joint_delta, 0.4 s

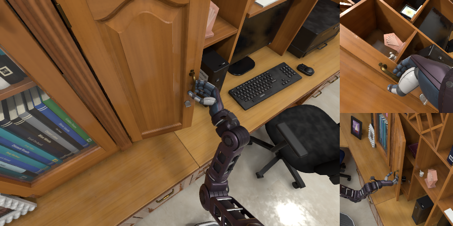R joints 22 22 72 129 25 -68 72, 313 -578 408, 96 -22 14, -22 -97 0, 29, tips 12 16 104, 18 59 105, 4 57 105, -11 58 102, -24 60 92. Torso joints 683. Camera 295 -198 873, 13 -50 -86, -98 -21 -3

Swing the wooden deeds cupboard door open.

R491501515508514493499521t500486501i500518500m500518501r500515501l501517500
